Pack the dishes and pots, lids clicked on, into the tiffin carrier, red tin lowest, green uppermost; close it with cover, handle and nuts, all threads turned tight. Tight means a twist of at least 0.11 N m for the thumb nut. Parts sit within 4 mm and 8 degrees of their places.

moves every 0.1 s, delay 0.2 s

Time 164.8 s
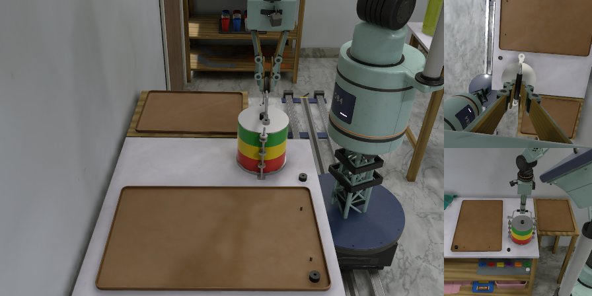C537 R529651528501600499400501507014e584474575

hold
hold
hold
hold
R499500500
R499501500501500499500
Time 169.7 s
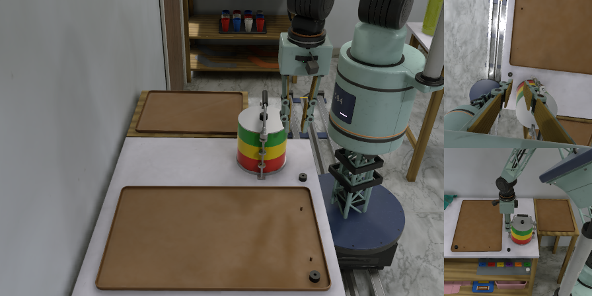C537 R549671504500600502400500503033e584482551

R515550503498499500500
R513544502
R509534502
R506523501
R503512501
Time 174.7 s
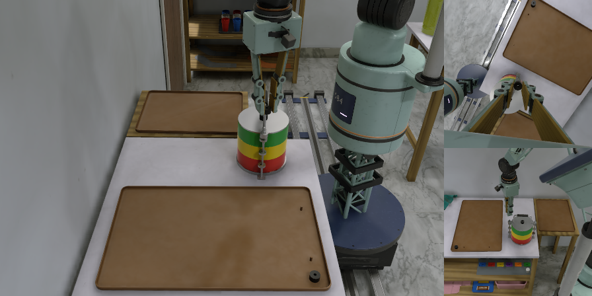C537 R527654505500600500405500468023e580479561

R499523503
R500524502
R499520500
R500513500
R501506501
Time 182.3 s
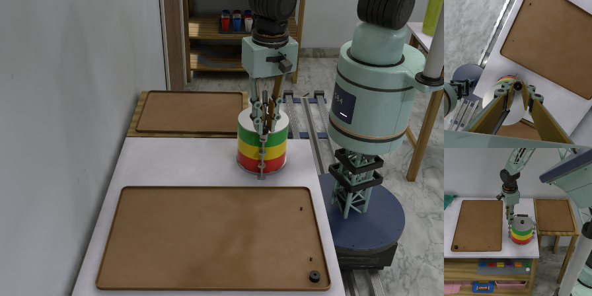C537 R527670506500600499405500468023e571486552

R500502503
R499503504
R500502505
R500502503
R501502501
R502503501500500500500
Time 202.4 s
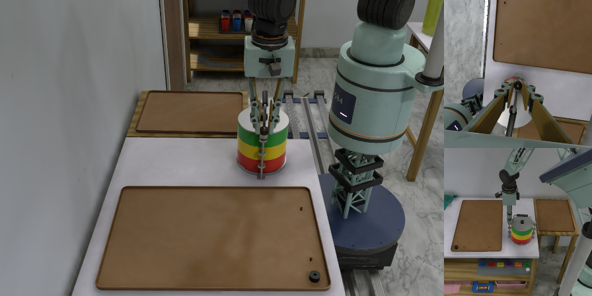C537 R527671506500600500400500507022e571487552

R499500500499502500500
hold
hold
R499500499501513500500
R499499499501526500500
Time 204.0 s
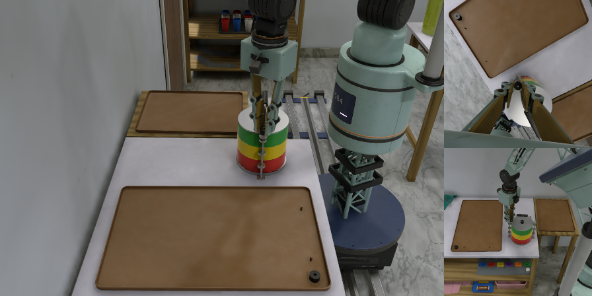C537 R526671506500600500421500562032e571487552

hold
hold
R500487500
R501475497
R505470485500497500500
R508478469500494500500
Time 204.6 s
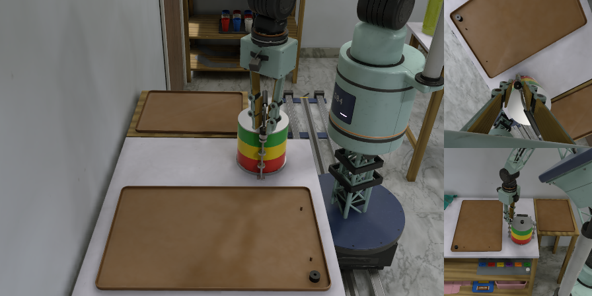C537 R527665506500600500421500562032e574484555

R511496457501491500500
R513512452501490499500
R513522449500490499500
R514522450499489500500
R514521450498489500500
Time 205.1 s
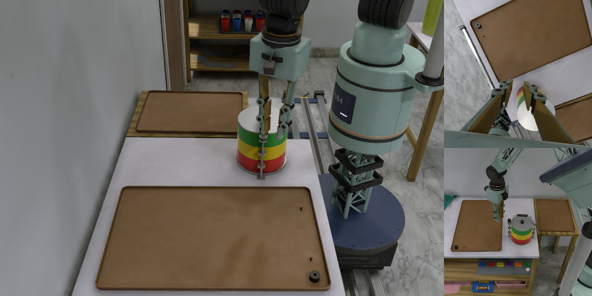C537 R532665484500600502413499549032e577489543

R513522449498490500500
R513522449498490500500
R514522449497490500500
R513523450497490499500
R513523450498489499500
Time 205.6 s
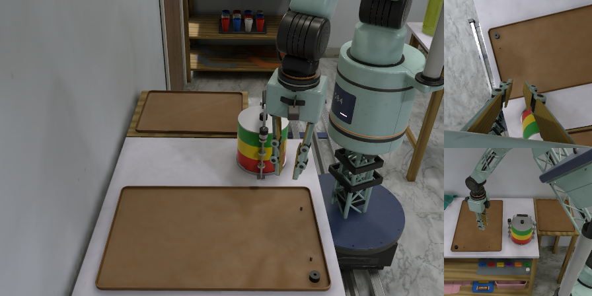C537 R539676458500600502405499532032e578501522

R513522449498489500500
R514522449497490500500
R514522450497490500500
R513523451497490500500
R512525455498491500500
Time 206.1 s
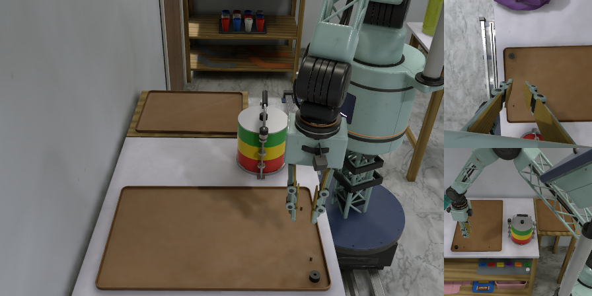C537 R547687431500600502401500513032e580517503

R510526462498492500500
R506523474497495500500
R504518486497497500500
R501511495
R500507498
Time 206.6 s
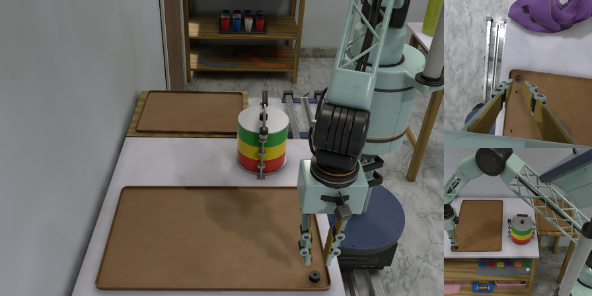C537 R551699415500600502400500501032e582531490

hold
hold
hold
hold
hold
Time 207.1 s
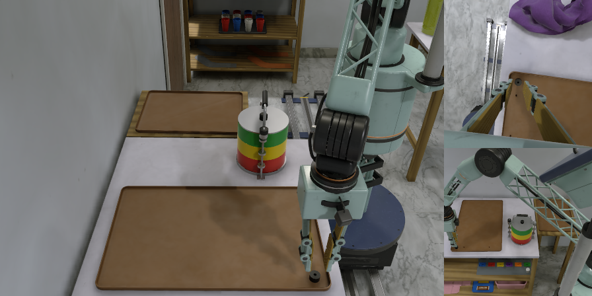C537 R551701414500600500400500501032e582531490

R500512500
R500523500
R499527500
R500519501
R500510500
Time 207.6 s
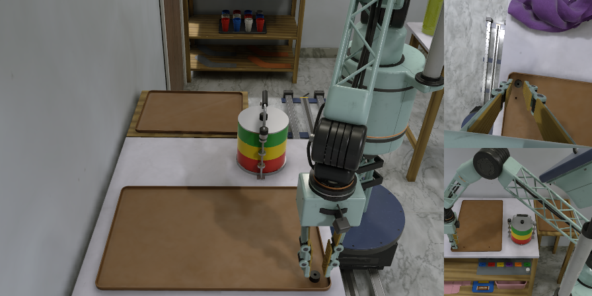C537 R551707414501600501400501501032e581534488

hold
R500499500
R500499501500500501480
R500500500
hold
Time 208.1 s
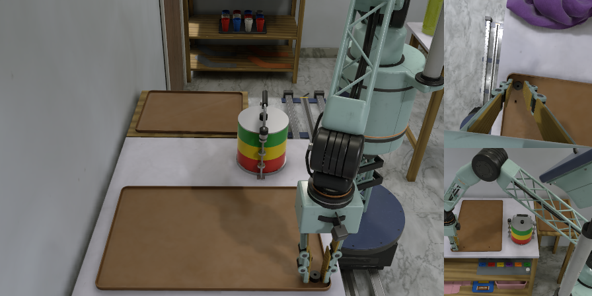C537 R551711414500600500400500501032e580537486

hold
hold
hold
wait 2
R500488502
R499475505
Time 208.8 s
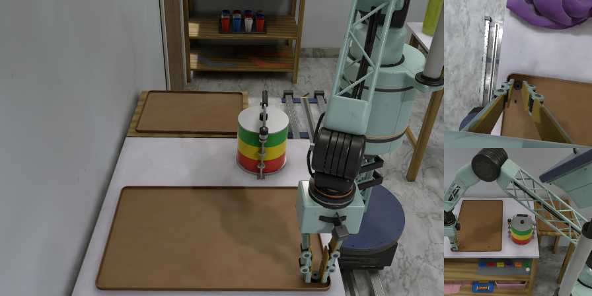C537 R551711414500600500400500501023e580537486

R497464518500498499500
R495464531500497499500
R494467541500497499500
R494470545501497500500
R492474546503497500500
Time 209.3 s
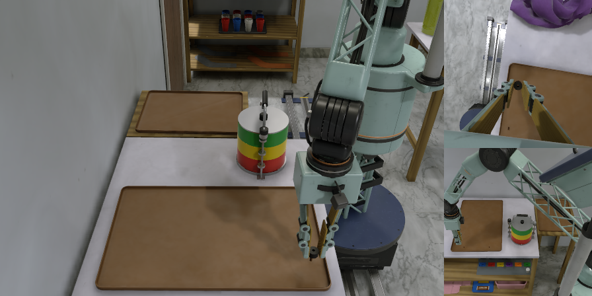C537 R550696424500600498400500498023e581525495

R493473547503497499500
R492473547503497499500
R492473547502497499500
R493474547502497500500
R493474548503497500500
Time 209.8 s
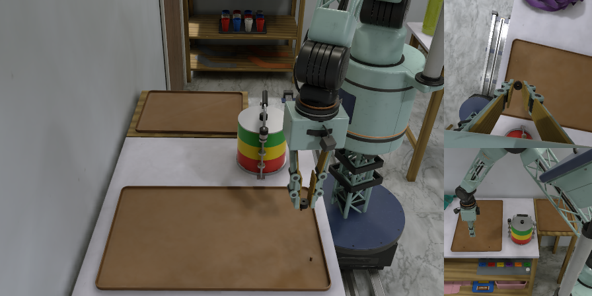C537 R546681448500600498400500492023e580507514

R493473547503497500500
R492473547503497499500
R492474547503497499500
R493474547502496500500
R493473547502496500500
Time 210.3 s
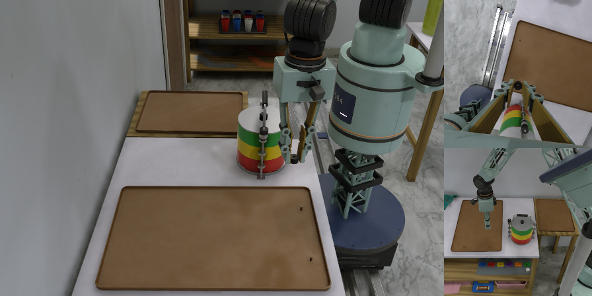C537 R541666476500600498401500486023e582489539

R493473547503497500500
R492473547503497499500
R492475547503497500500
R492480550502497500500
R492487551502497500500
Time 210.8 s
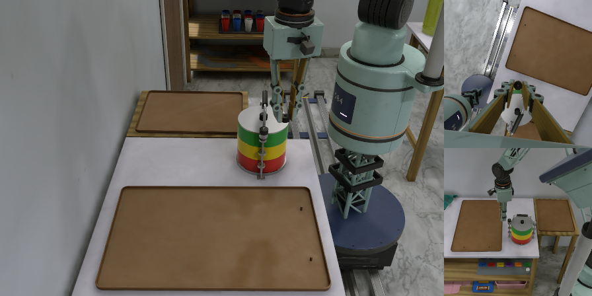C537 R538653498500600498402500480023e586479557

R491493553502496500500
R491498553503496500500
R491500554503496500500
R491502553503496500500
R492505549503497501500
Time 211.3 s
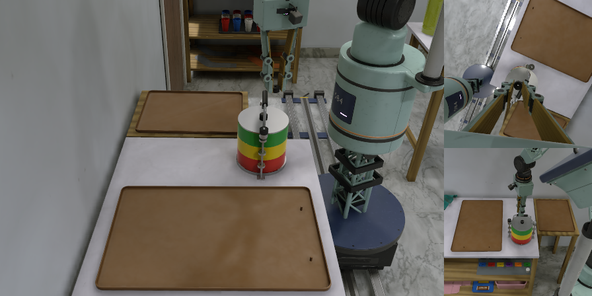C537 R534648526500600497404500473023e590472576

R493509542503498501500
R495513529503498501500
R497514516
R499511506
R499506502
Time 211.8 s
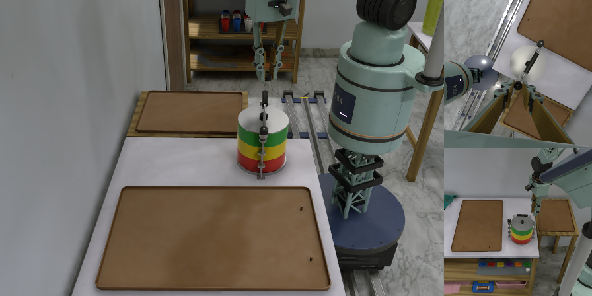C537 R530652548500600498405500469023e587471585

hold
hold
hold
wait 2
R500508502
R499516504
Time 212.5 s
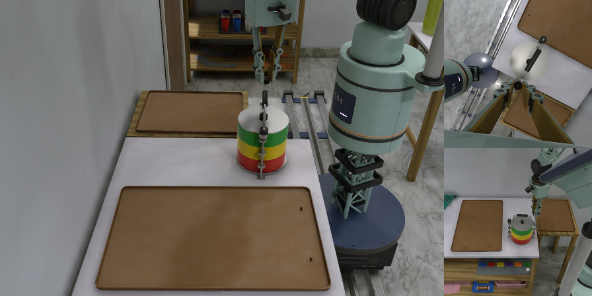C537 R530654548500600500405500469023e585471584

R498522503
R499523502
R499520501
R500514501
hold
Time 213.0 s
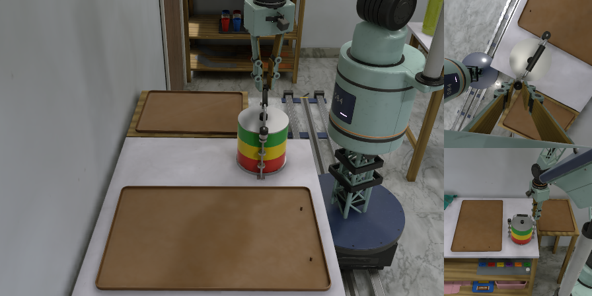C537 R530662550500600500405500469023e578474580

R500501500
hold
hold
R500501500
R500502500
R500504499
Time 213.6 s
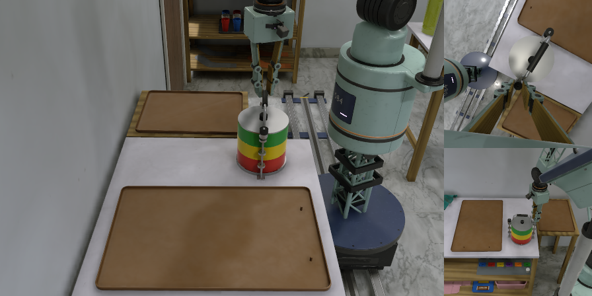C537 R530666550500600500405500469023e575476578

R500505500
R500506500
R500506500
R500506500
R500505500
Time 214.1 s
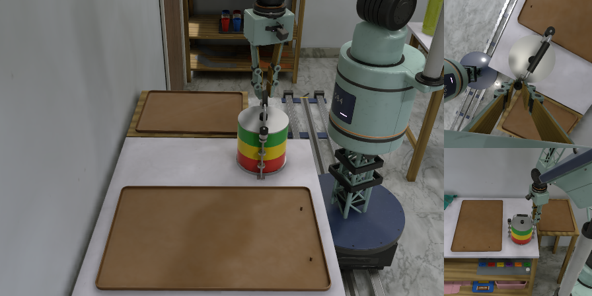C537 R530668550500600500405500469023e572477577

R500504500
R500503500
R500500500
hold
hold
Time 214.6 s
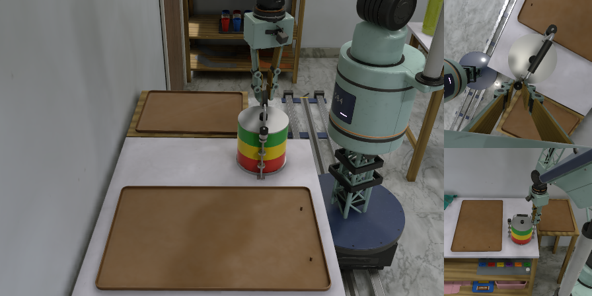C537 R530670550500600500405500469023e571478576

hold
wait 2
R500501499500506500500
R501502499500515500500
R501502499500525500500
R500502499500530500510
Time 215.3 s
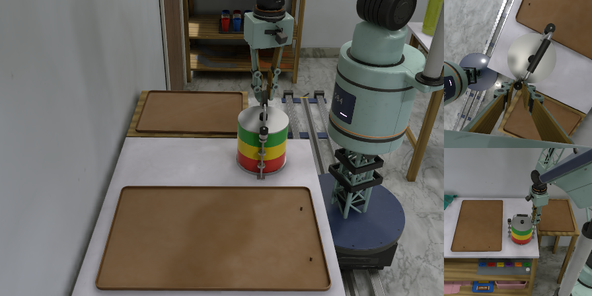C537 R530670550500600500403500475023e571478576

R500502499500521500500
R500502500
R501502506500502500500
R501500513
R500499511499500500492
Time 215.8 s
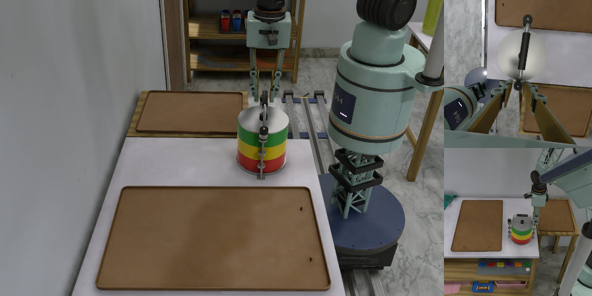C537 R530671550500600501400500508034e571478576

R498500501
R497500485
R497500474
R500500479
R503500494
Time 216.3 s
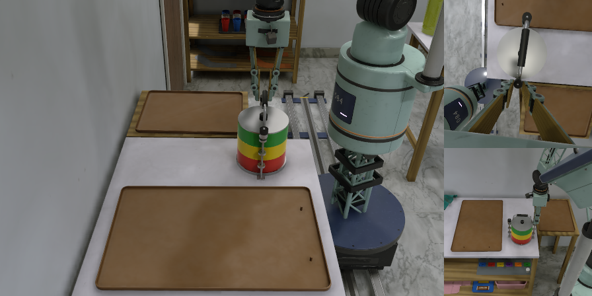C537 R529671548500600500400500508026e571479575

R504500514
R503500526
R501500522
R498500506
R496500486
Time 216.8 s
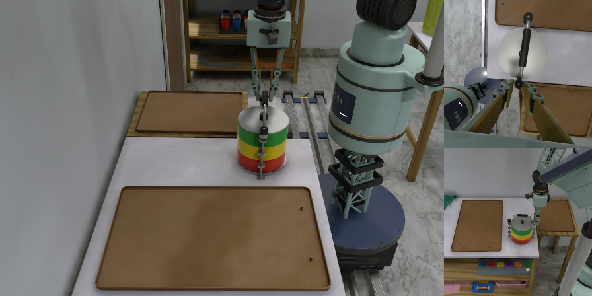C537 R530671553500600499400500508026e571478576

R497500475
R500500479
R503500494
R504500513
R504500526
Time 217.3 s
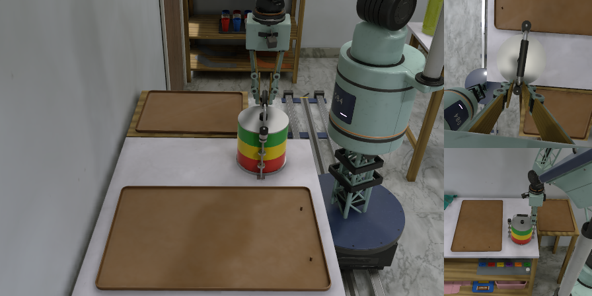C537 R530671546500600501400500508026e571479573

R501500521
R498500507
R496500487
R497500475
R500500479
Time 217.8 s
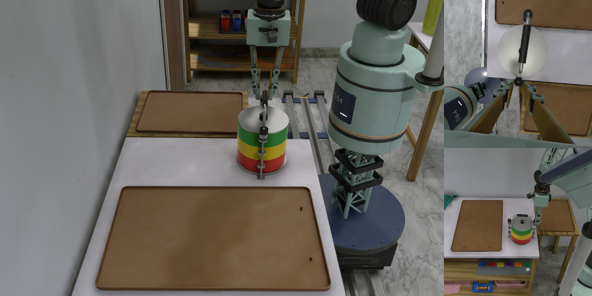C537 R530671551500600499400500508026e571478577

R503500494
R504500514
R503500525
R501500522
R497500506
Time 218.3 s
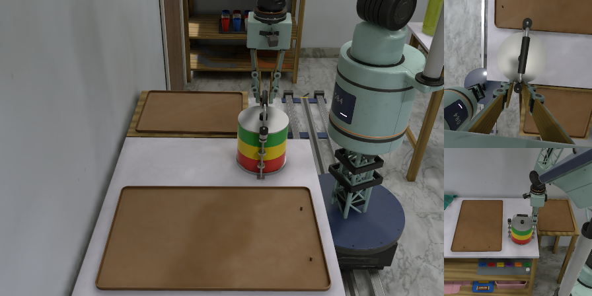C537 R530671551500600500400500508026e571478576

R496501487
R497500474
R500500478
R503500494
R504500514
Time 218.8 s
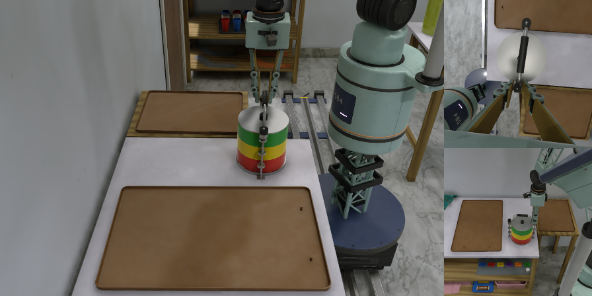C537 R530671546500600501400500508026e571479573

R503500526
R500500521
R497500507
R496500486
R497500474
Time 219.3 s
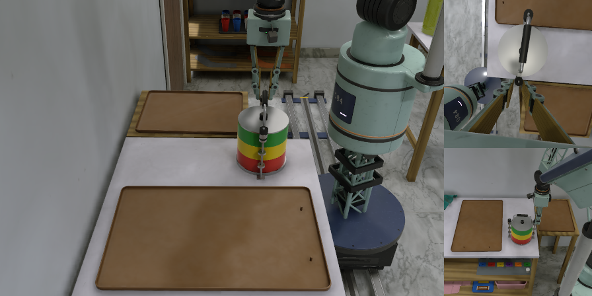C537 R530671553500600499400500508026e571478578

R499500478
R502501494
R504500514
R503500525
R501500521
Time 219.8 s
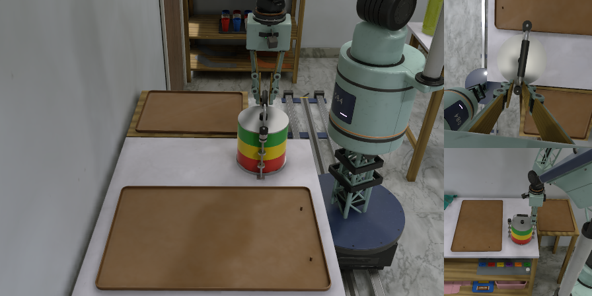C537 R530671548500600500400500508026e571479574

R497500506
R496500486
R497500474
R499500478
R502500494
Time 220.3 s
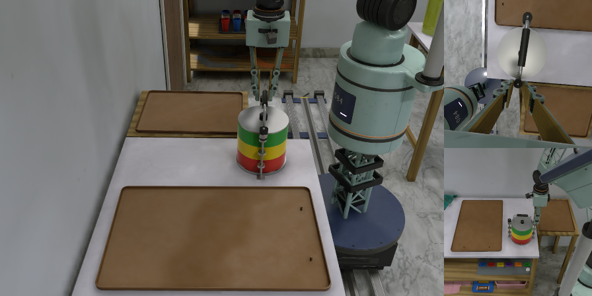C537 R530671550500600499400500508026e570478577

R504499514
R504500524
R501500514
R498500496
R499500490
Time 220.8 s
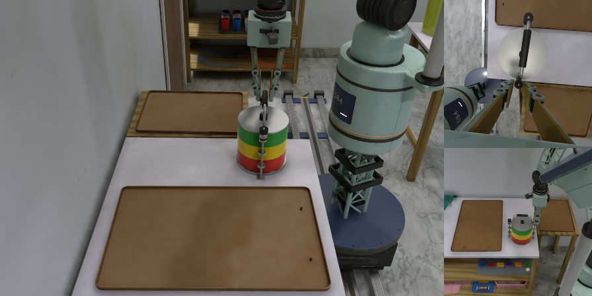C537 R530671552500600499400500508026e571478577

hold
R500500500
hold
R500500501
R501500507
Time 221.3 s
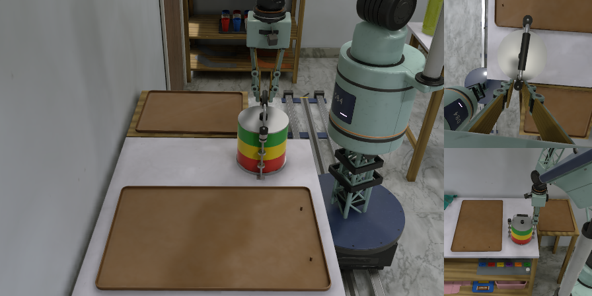C537 R530671549500600500400500508026e571478575

R501500513
R500500511
R498500501
R498500485
R498500474501500500500
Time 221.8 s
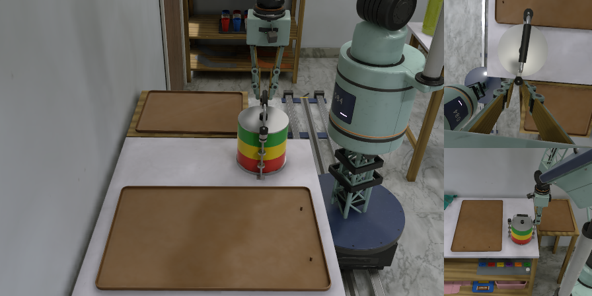C537 R530671553500600499400500508026e571478578

R501500479
R504500495
R504500515
R504500527
R501500522
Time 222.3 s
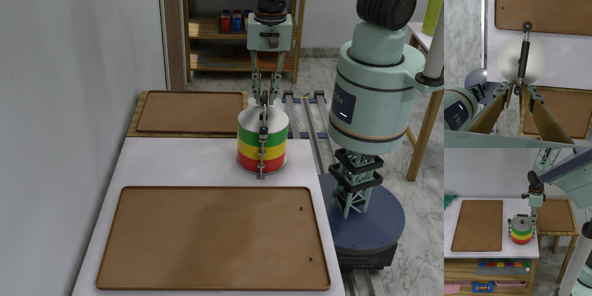C537 R530671548500600501400500508026e571478574

R498500507
R496500487
R497500475
R499500479
R503500494
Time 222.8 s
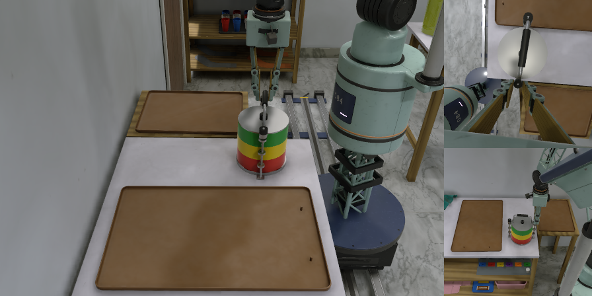C537 R530671548500600500400500508026e571479575

R504500513
R503500525
R501500522
R497500507
R496500486
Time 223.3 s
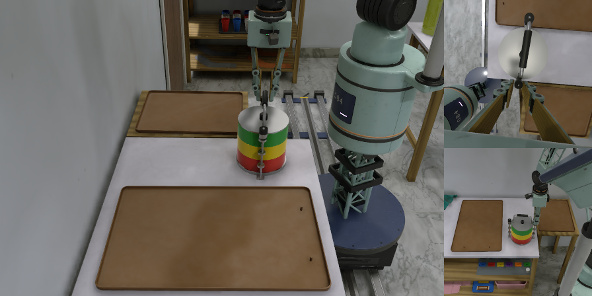C537 R531671553500600499400500508026e571478578

R497500475
R499500478
R503501493
R504500513
R503500526
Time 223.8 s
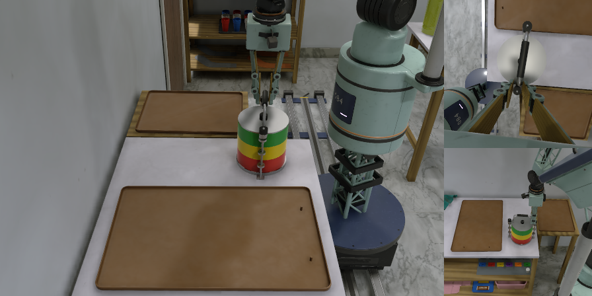C537 R530671546500600501400500508026e571479573

R501500522
R498500507
R496500487
R497500475
R499500478
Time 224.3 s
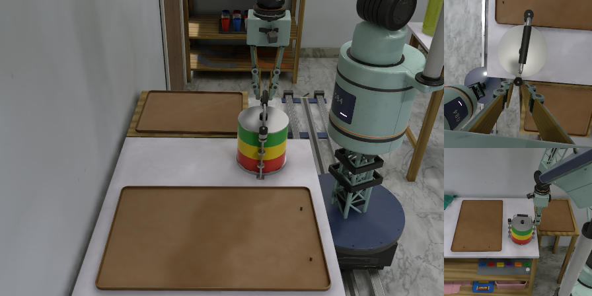C537 R530671551500600499400500508026e571478577

R502500493
R504500514
R503500525
R500500521
R497500506
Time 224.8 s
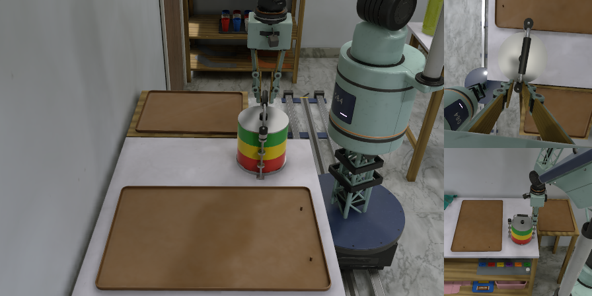C537 R530671549500600500400500508026e571479574

R496500487
R497500474
R499500478
R502501493
R504500513
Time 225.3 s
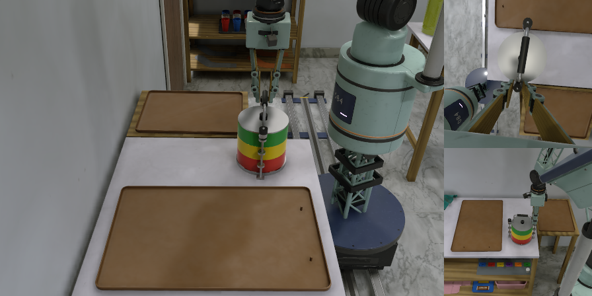C537 R530671546501600501400501508026e571479573

R504500525
R501500522
R497500507
R496500486
R497500474
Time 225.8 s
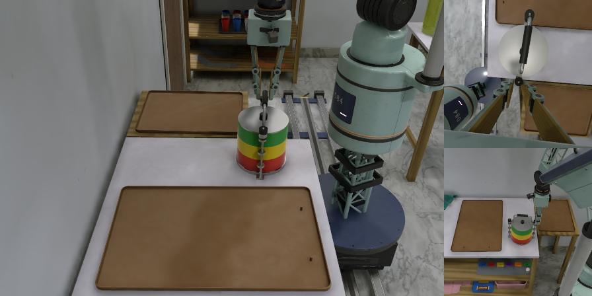C537 R530671553500600499400500508026e571478578

R500500478
R504501494
R505500514
R504500526
R501500522
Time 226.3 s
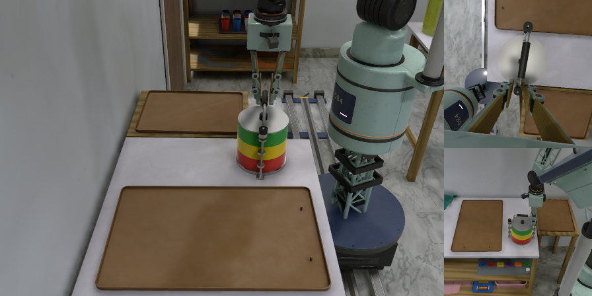C537 R530671546500600501400500508026e571479573

R497500508
R495500488
R496500475
R499501477
R503501492
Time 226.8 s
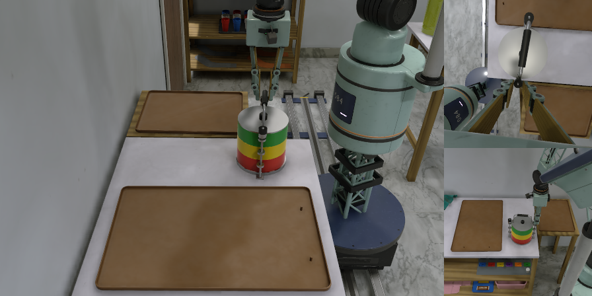C537 R530670550501600500400501508026e571478577

R505500513
R504500525
R502500516
R499500497
R498500491
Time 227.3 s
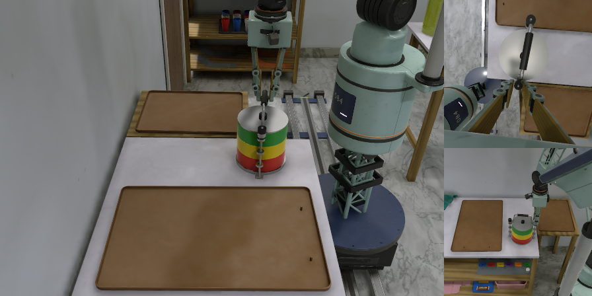C537 R531671552500600499400500508026e571478577

hold
hold
R500500500
R500500500500499500504
R500500502500493500500
R501500503500486500500
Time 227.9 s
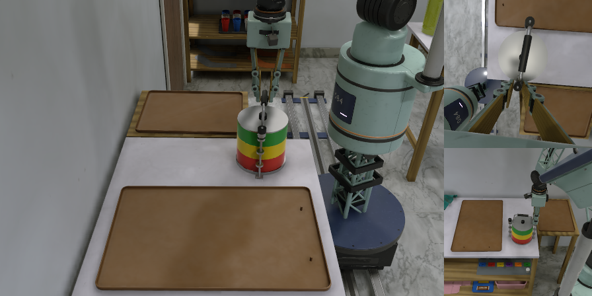C537 R530671550500600500400500508026e571478575

R501500502500478500500
R500500500500472500500
R500500500500468500500
R500500500500470500500
R500500500500482500500
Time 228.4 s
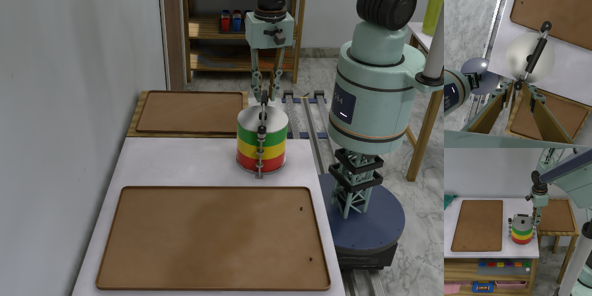C537 R530671550500600500404500471030e571478576

R500500500500494500500
hold
R500500500
R499500500500500500482
hold
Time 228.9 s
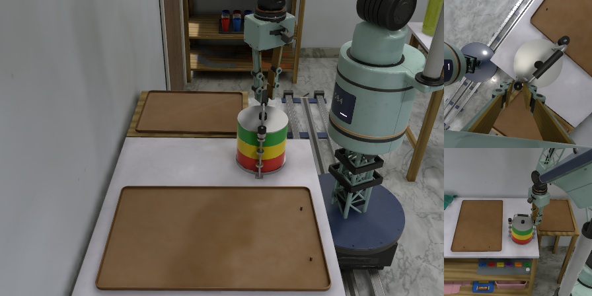C537 R530671550500600500413500450030e571478576

hold
hold
hold
hold
R500500500500503500500
